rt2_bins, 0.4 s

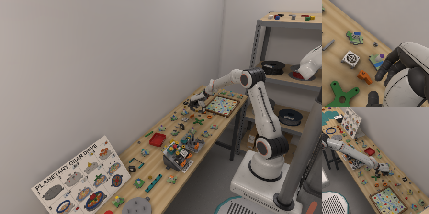R 653 -315 54, -3 -2 -100, 100 -1 -3, 14, tips 24 42 155, 25 92 157, 9 62 106, -14 57 93, -31 55 84. Base. Camera 3 917 1004, 54 -65 -54, -80 -60 -8

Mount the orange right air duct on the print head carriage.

0 139 125 124 133 126 128 230 128 128 128 128 128 128 128 128 128 128 128 128 128 128 128 128 128 128
